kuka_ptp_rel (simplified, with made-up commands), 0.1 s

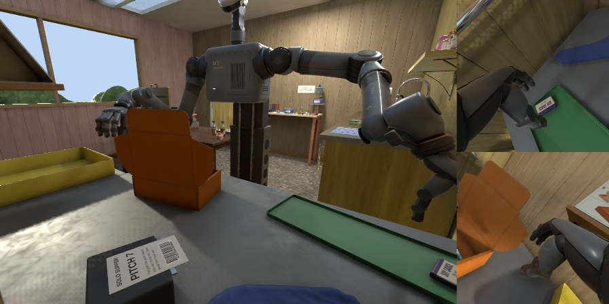R joints -1 21 -4 122 46 -54 -21, 570 -182 192, 41 29 -87, 71 50 50, 60, tips 17 9 123, 27 85 124, 6 86 125, -16 85 121. L joints 0 85 -28 83 46 -49 87, 472 697 105, 4 -3 -100, -40 -92 2, 76, tips 16 -1 123, 28 -93 124, 6 -93 124, -17 -93 121. Torso joints 722. Base. Camera 966 524 339, -82 -51 -27, -53 85 1

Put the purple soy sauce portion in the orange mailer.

L: PTP_REL {A1 0.27, A2 -0.12, A3 -0.05, A4 -0.37, A5 -0.08, A6 -0.08, A7 -0.20}
L: GRIP(76.0)
